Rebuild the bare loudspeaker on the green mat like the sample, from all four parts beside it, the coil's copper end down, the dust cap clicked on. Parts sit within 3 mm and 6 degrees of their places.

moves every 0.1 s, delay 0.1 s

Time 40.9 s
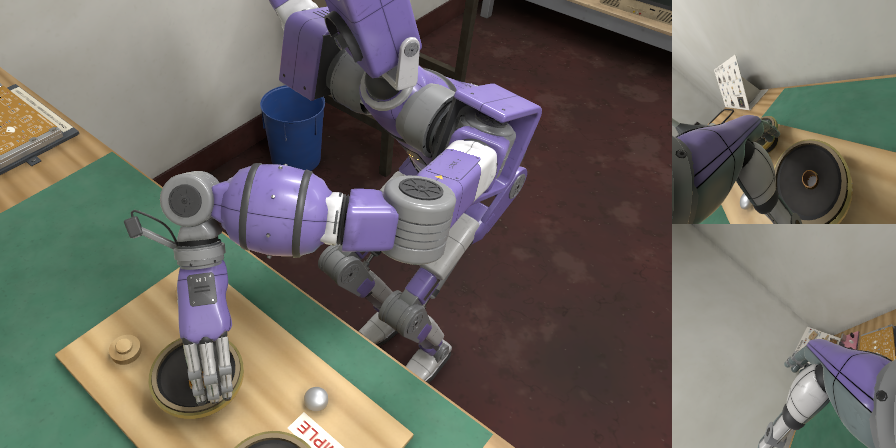C546 R422599475468509406406504533096t515488623i521606624m504606625r487607622e451625578 L459686369490599494475503597096t515521619i521388621m504386621r487386618e529646392

L549505505495490514500i500506503m500505503r500505503
L547506506495490514500t500494503i500504502m500505503r500505503
L548507506495490515500t500495502i500503501m500501500
L549507506494489515500t500494502i500502501e551512492
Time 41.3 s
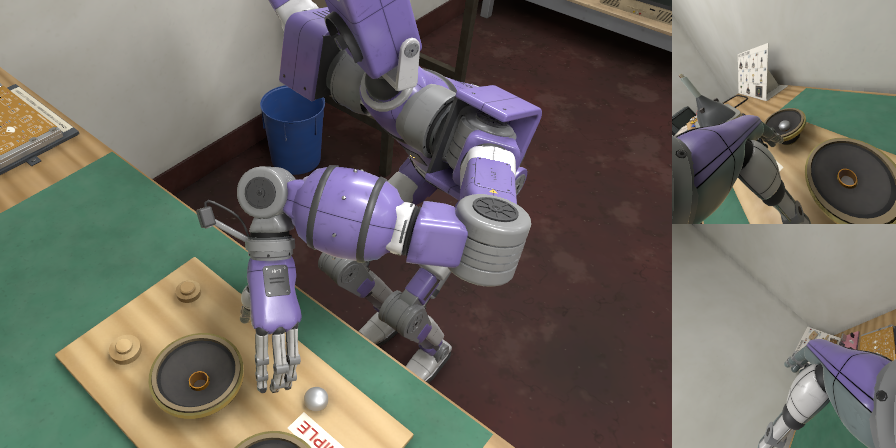C546 R422599475468509406406504533096t515488623i521606624m504606625r487607622e451625578 L476688371473595484462504592096t515513623i521396625m504392624r487392621e553650385

L548507505495489514500t500499500i501498499m500501501r500501500e548509497
L547507506495490513500t500502499
L547507506495490514500t500503499
L544507505495491513500i500500501m500501500
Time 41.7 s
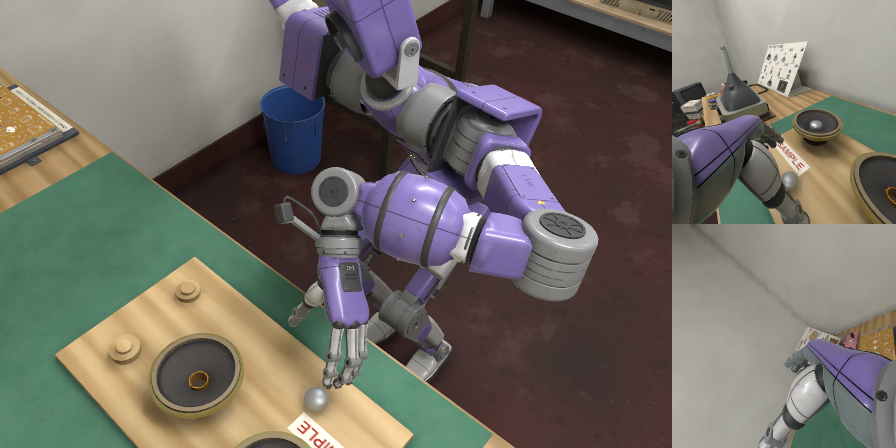C546 R422599475468509406406504533096t515488623i521606624m504606625r487607622e451625579 L496691373456585471448502585096t515512623i521394624m504393625r487393621e574655385

L533506504496493510500i500502501
L523504503497495506500i500501500
L511502501499497503500
L503501500i500497499
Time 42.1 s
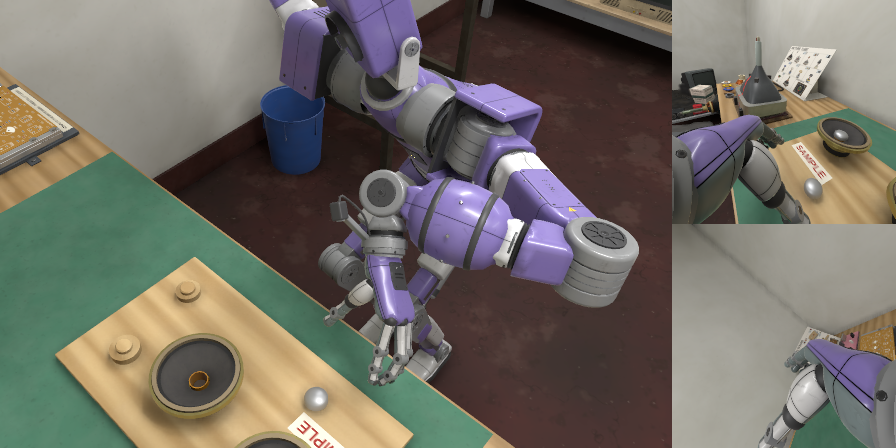C546 R422598475468509406406504533096t515488623i521606624m504606625r487607622e451625579 L506692374450579464441500581096t515512623i521398625m504394625r487393621e584660387

hold
hold
L500500500
Li499499500m500507500r500502500
Li497500500m500533495r500520501
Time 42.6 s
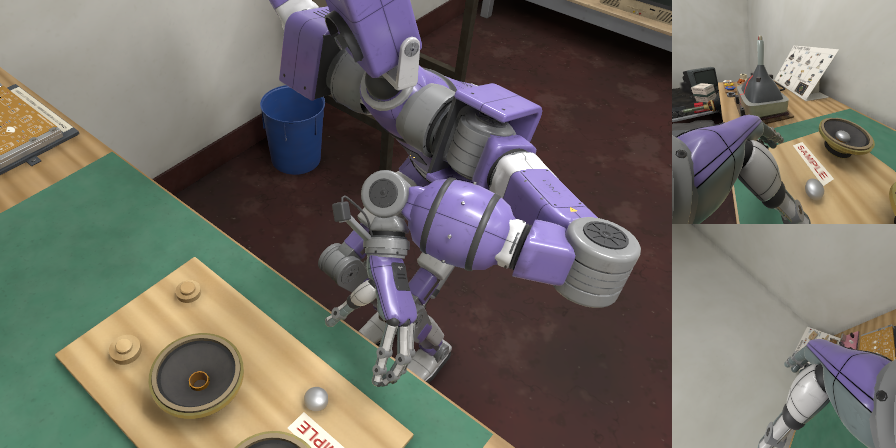C546 R422599475468509406406504533096t515488623i521606624m504606625r487607622e451625578 L506692374450579464441500581096t515512623i521394624m504396625r487394621e584660387

Li495500500m501555473r501551487
Li495500500m502550457r502562458
Lm502526461r502541449
Lm501508479
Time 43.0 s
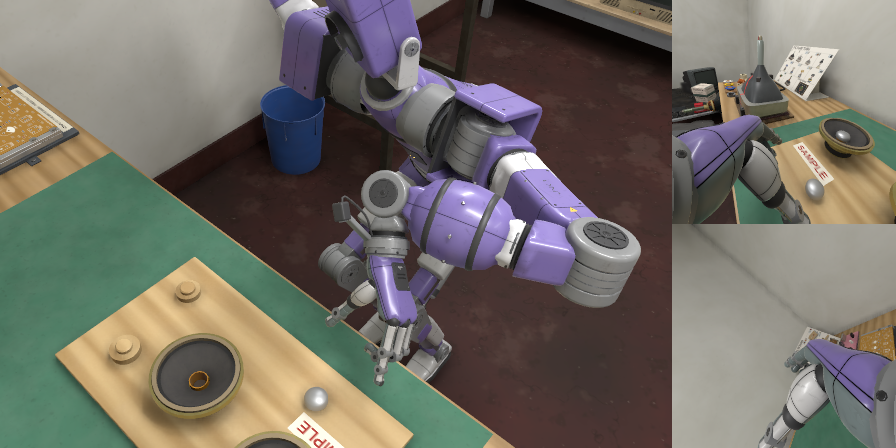C546 R422599475468509406406504533096t515488623i521606624m504606625r487607622e451625578 L506692374450579464441500581073t515512623i516395624m506453590r489456593e584660387

Lr501502487
Lm500500495r501500494
hold
Lr500499497
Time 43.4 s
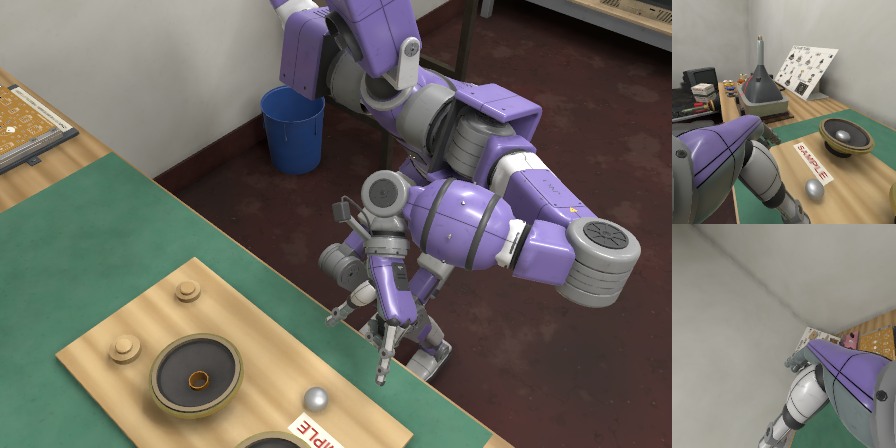C546 R422599475468509406406504533096t515488623i521606624m504606625r487607622e451625578 L506692374450579464441500581072t515512623i515394624m506456576r490461568e584660387

hold
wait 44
L494505496501500498500t500494502i500506502
L487512491503500495500t500488502i500513502
L480519486505500493500t500485501i500516501
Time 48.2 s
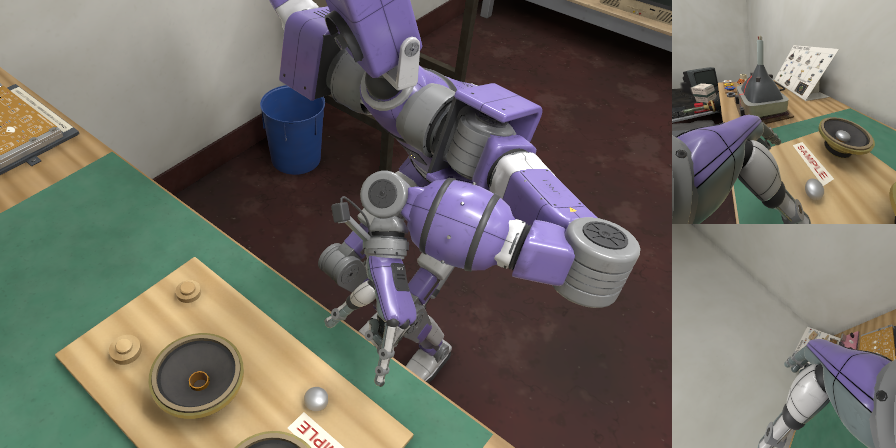C546 R422598475468509406406504533096t515488623i521606624m504606625r487607622e451625578 L503694372453581466441500581063t515507625i515401626m506456575r490460566e581660386

L476522484506500491500i500511500e472496493
L478522486506500492500t500492499i500509499
L484519489504500495500t500490500i500505500
L490517493502500497500t500494500i500505500
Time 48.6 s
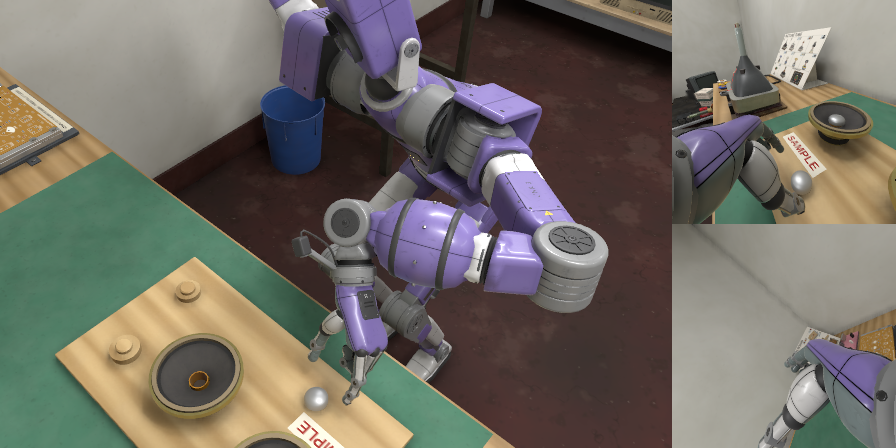C546 R422599475468509406406504533096t515488623i521606624m504606625r487607622e451625578 L496703367461588472441500581044t516494624i515415625m506456575r490460566e571660384

L493516495t500495500i500504500
L495514497t499500500i500502500
L497513498500500500500t500496500i500505500m500500498r500500498
L499507499t500501500i500501500m500501500r500500499
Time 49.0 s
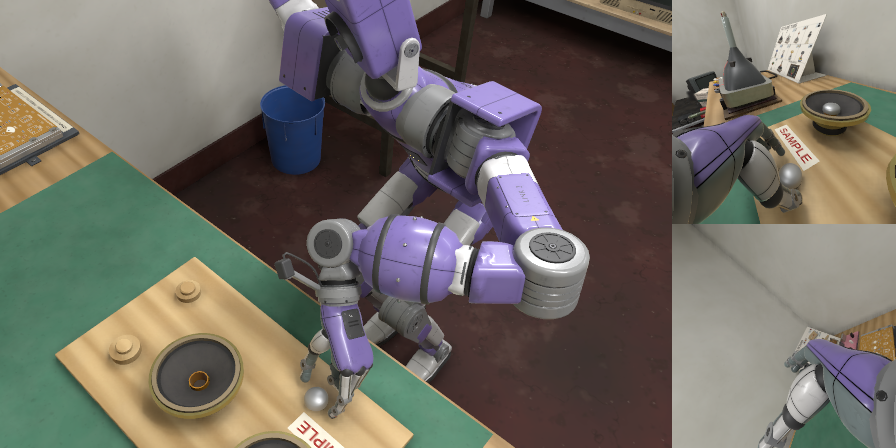C546 R422599475468509406406504533096t515488623i521606624m504606625r487607622e451625578 L493709365463589473441500581036t515489625i515419625m506456574r490460566e568662383

L500503500t500496500i500505500m500500499r500500499
Lt500499500i500499500m500500501r500500501
hold
Lt499498500i500503500
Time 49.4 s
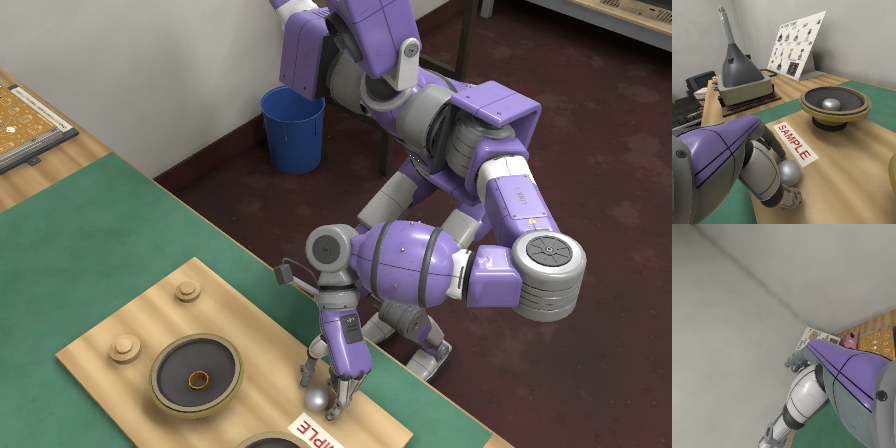C546 R422598475468509406406504533096t515488623i521606624m504606625r487607622e451625578 L493711365463589473441500581033t516487625i515421625m506456574r490460566e568662383

Lt499492500i500510500
Lt499488500i500512500
Lt499488500i500512500
Lt499489500i499505500
